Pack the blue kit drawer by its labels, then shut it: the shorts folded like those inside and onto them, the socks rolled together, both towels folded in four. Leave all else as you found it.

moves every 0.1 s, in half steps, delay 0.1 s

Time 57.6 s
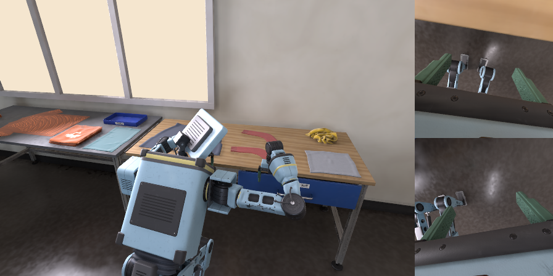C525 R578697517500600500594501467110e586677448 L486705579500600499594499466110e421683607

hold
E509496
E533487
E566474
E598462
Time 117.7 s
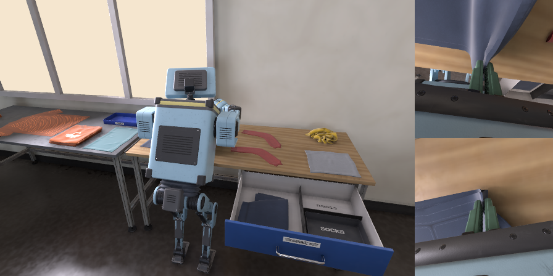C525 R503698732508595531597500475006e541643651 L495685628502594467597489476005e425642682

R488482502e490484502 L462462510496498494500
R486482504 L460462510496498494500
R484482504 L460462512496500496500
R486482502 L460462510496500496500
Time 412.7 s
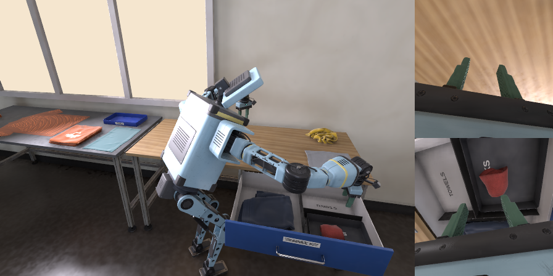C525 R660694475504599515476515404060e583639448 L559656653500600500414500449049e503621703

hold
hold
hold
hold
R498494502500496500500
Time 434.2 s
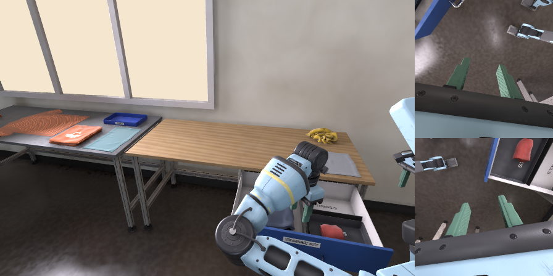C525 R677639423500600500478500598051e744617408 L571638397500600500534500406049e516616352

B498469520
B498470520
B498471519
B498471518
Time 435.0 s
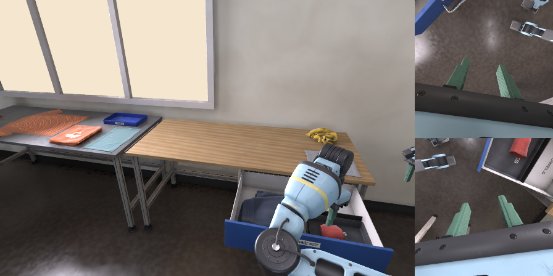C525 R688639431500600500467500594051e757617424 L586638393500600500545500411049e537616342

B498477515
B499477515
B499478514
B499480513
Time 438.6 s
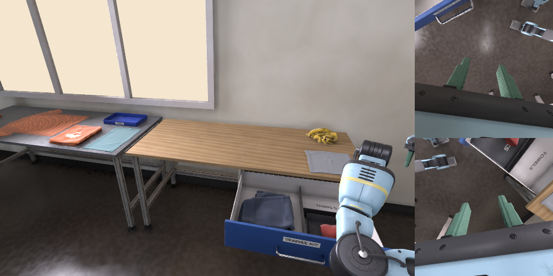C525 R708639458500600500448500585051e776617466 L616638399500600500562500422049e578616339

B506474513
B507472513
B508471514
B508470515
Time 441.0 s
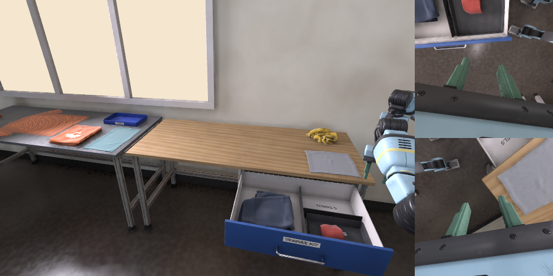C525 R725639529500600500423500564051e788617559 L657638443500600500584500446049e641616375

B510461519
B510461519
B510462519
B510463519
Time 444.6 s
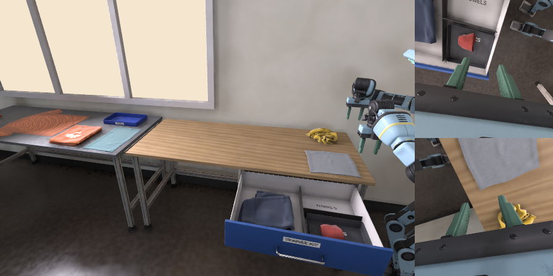C525 R720639596500600500407500538051e771617642 L680638494500600500597500474049e686616424

B501496502
B501495503
B502494503
B502493503
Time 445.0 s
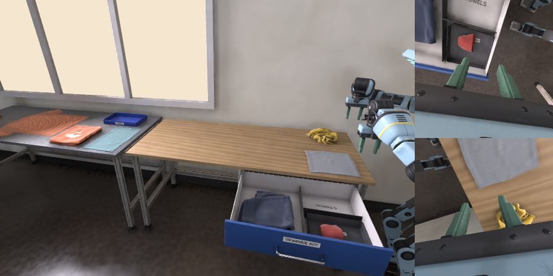C525 R719639597500600500407500537051e770617644 L681638495500600500597500475049e686616425

B502493504
B502493504
B502492504
B502491504
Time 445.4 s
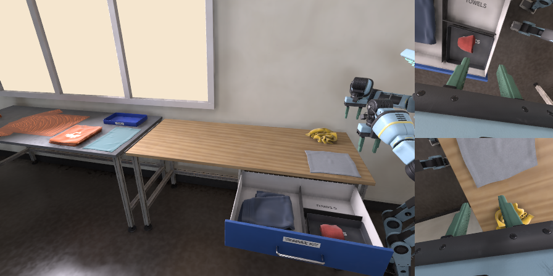C525 R719639600500600500407500536051e769617648 L681638497500600500597500476049e688616427

B502490504
B502490505
B502490505
B503490505
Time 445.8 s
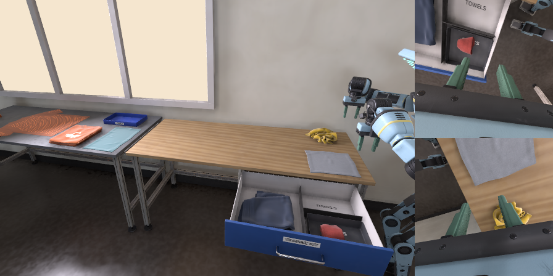C525 R718639603500600500406500535051e767617652 L682638500500600500597500477049e690616430

B503490505
B503490505
B502490505
B502490505
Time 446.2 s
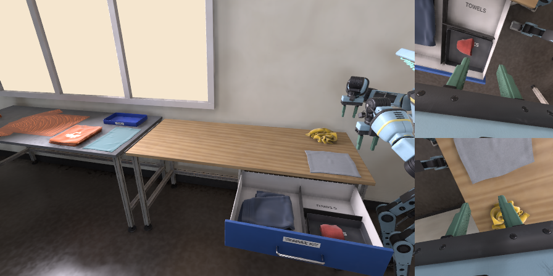C525 R717639607500600500406500533051e765617656 L683638503500600500598500479049e691616433

B502490505
B503491505
B503491505
B502491504
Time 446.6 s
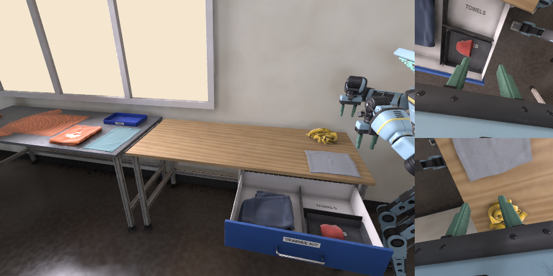C525 R716639609500600500405500532051e764617659 L683638505500600500598500480049e693616435

B502491504
B502492504
B502493504
B501494503
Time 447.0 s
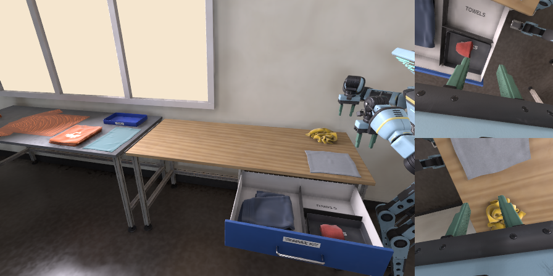C525 R715639613500600500405500531051e762617663 L684638508500600500598500481049e694616438

B501494503
B501495502
B501496502
B501497502
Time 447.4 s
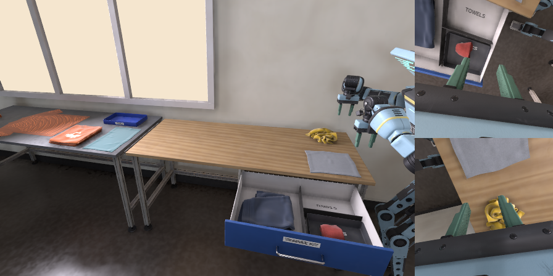C525 R715639614500600500405500530051e762617665 L684638509500600500598500482049e695616439

B501497502
hold
hold
hold
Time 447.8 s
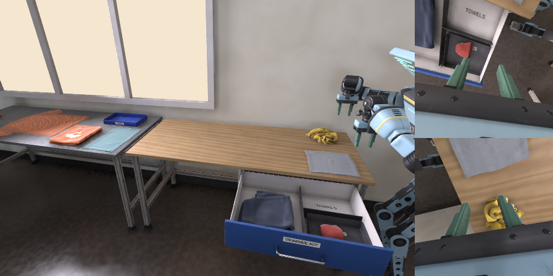C525 R714639615500600500404500530051e761617666 L684638510500600500598500482049e696616440

hold
hold
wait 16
R500504500 L500504500
R500516500499500498500e496516501 L500516500499500498500e496516501
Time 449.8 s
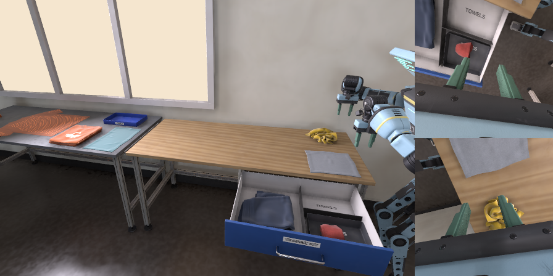C525 R714639615500600500404500530051e761617666 L684638509500600500598500482049e696617440

R498534501e491534505 L500534500e490534501
R498548501499500498500e490548507 L498548501499500498500e487548500
R500552500e494548508 L498552501e489550499
R500546500e496544507 L500546500e493544496
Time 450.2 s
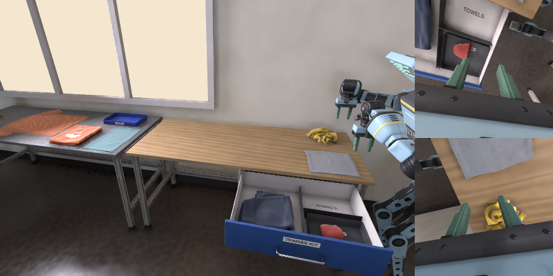C525 R714648615502600499404502529051e759627667 L684647509502600500598498483049e693626440

R500538500e495540506 L502538499e493538498
R501532502e495534506 L500532500e493534498
R501534502e495536506 L500534500e493536498
R502536499501500502500e495540504 L502536499501500502500e494540500
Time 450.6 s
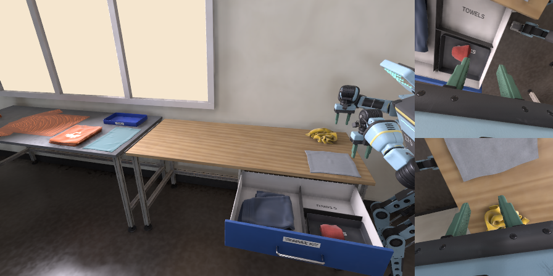C525 R714657615501600499404501530051e758635668 L684656510502600500598498483049e692635440

R499528498e494534502 L500530500e494536500
R500516500e492524502 L500516500e494524502
hold
hold
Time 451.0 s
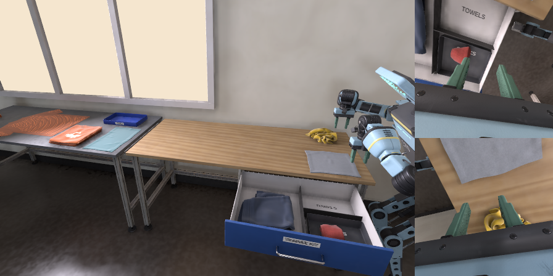C525 R714662615500600500404500530051e757640669 L684661509501600500598499483049e691640440

hold
R500502500500500500500
R500502500
R496502501500500500503 L497502503
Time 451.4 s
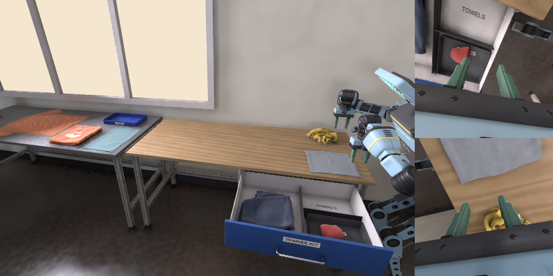C525 R714662615500600500404500530051e757641669 L684661509501600500598499483049e691640440

R488502501e498492499 L491502513e495492512
R478504502500500500495e496486499 L486502525e492484517
R470506505e495480497 L484504530500502500500e490478524
R466508506499498498500e493480496 L480508537e490474524
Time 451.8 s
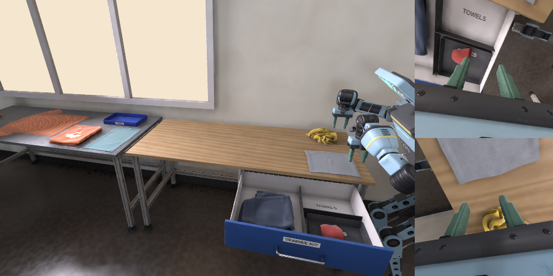C525 R712662615500600500404500530050e757639668 L683661512501600500598499483049e690638442

R461512503e489480493 L476510545500502500500e488470529
R455518503e487478491 L473514550499502498503e487468535
R449520503500500500500e484474488 L470518555499502498500e487464541
R448524501499498498500e481472485 L469522559500502500497e487472548
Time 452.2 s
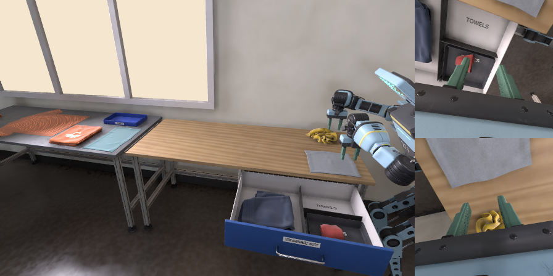C525 R702665616501600500404501529049e753633666 L677664523502600499598498481052e686630451

R448530499499498498503e478476482 L468526562500502500500e486492552
R448532499500500500497e473492479 L468530560502502499496
R449534498500500500500e470508477 L469532559502504499500
R451536496e467514474 L471534558
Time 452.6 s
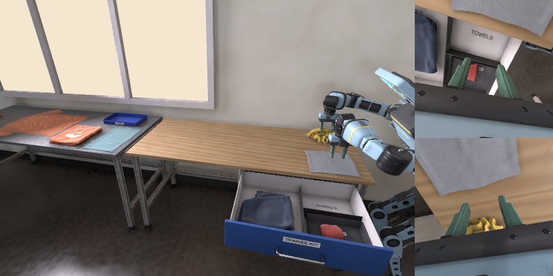C525 R691671616503600499404503528046e749630663 L670669535503600499598497479046e684629461

R453538495500498500500e472516477 L471538557499502498500
R453540497500498500500 L470540555
R455544497499500498500 L472544554500502500500
R459542495499500498503 L474544552500504500497
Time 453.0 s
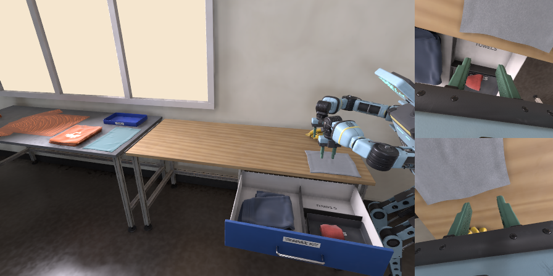C525 R679681615504600499404504527046e741635655 L663678549504600499597496478046e682634478

R462546497 L475548549500502500507
R466546498500498500494 L478548544500502500500
R472544498 L479548535500502500500
R479540498 L483544528
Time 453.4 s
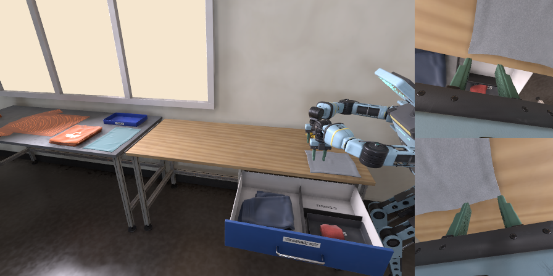C525 R671690615505600499404505526043e736639650 L658689560505600498597495475043e683639490

R485536498500500500500 L487540519500502500500e506514527
R489530499 L491536513500502500503e506510519
R492526500 L494532508
R496518501 L495522504500500500496
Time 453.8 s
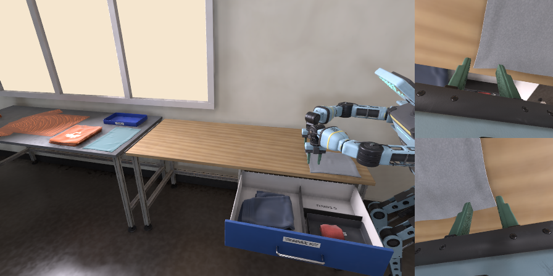C525 R668698615505600499404505526043e734642647 L655697564506600498597494475046e684642495

R500508500 L498510501
R500502500 L500502500
hold
hold
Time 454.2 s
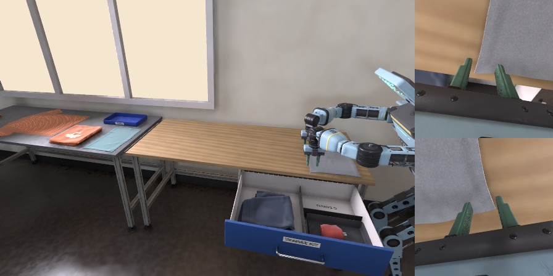C525 R668700615505600499404505526043e734643647 L654699564506600498597494475042e685643495

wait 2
R500506500 L500506500
R500512500 L502512499
R502520499 L502520499
R501524498 L502524499
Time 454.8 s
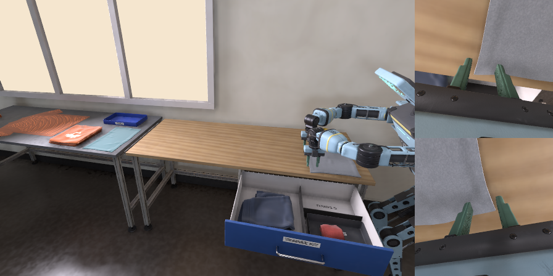C525 R668702615505600499404505526043e734644647 L655702564506600498597494475042e685644495

R502528499 L502526499
R502526499 L502524499
R500522500 L502520499
R500516500 L502514499
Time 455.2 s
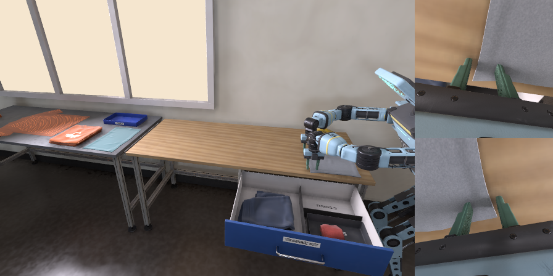C525 R668708615505600499404505526043e734647647 L655707564506600498597494475042e685647495

hold
R500504500 L500508500
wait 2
R502504499499500498495 L502506499499500498495
R504506499499500498490 L504506499499500498491
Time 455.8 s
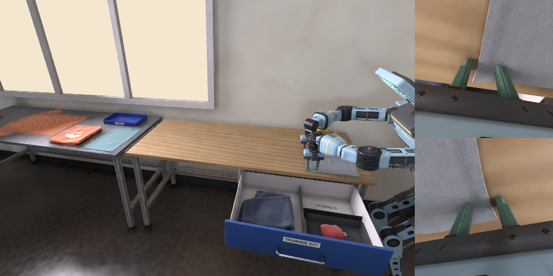C525 R668709615505600499404505526043e734648647 L655707564506600498597494475042e685647495

R504506499499500498500 L504506499
R504504499499500498495 L504506499499500498495
R504506499 L506506498
R504506499499500498495e501496502 L504506499499500498495
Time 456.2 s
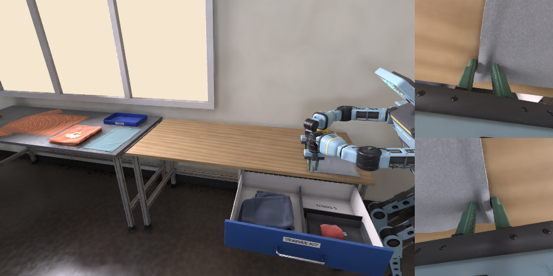C525 R669709614507600499404507526028e734648647 L656707564507600498596493475028e685647495

L504506499
R504506499499500498496 L504506499499500498496
hold
R504506501499500498495 L504508499499500498495
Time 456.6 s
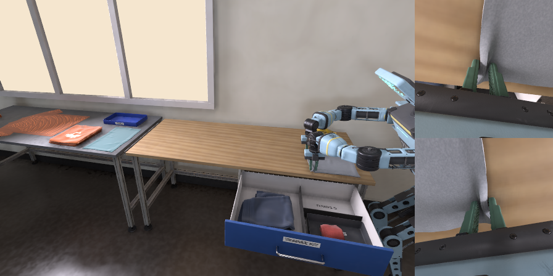C525 R670709614508600498404508526019e734647647 L657707563508600498596492475018e685648495

R506506500
R504506499499500498496 L504508499499500498496
R504506499499500496500 L506508498
R504508499499500496497 L503508497499500498497
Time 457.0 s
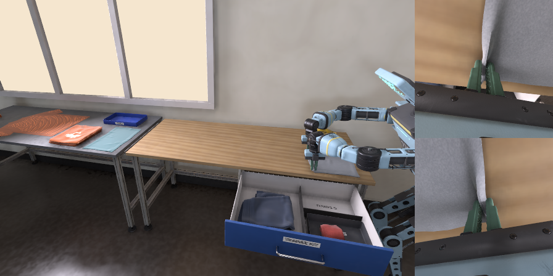C525 R670708614509600498404509526010e735647647 L657707563509600498596491475009e685648495

L505508496499500496500
R504506501
R506506500499500498500 L506508498
R506506498
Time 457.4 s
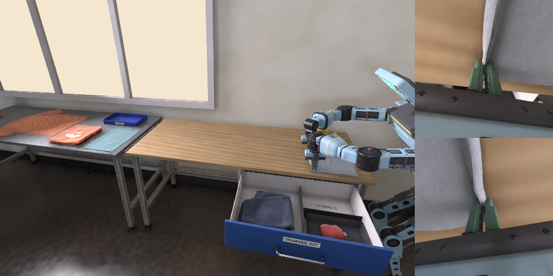C525 R671708614510599497404511526007e735647647 L658707563510599497596489475006e685648494

L504508499499502498500
hold
hold
R504500499 L502502499
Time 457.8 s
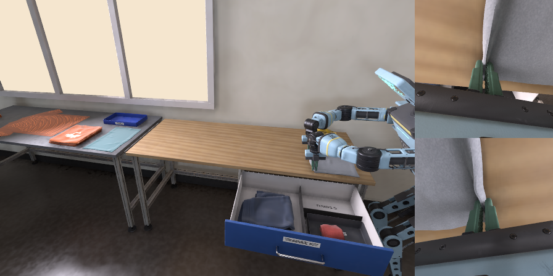C525 R671708614511599497404511526007e735647647 L658707563511599497596489474006e685648494

R504492499 L504494499
R504484501500500500490 L506486498498500501490
R506478500501500502500 L506480498501500502500
R510476499 L508478498501500504500e495480489
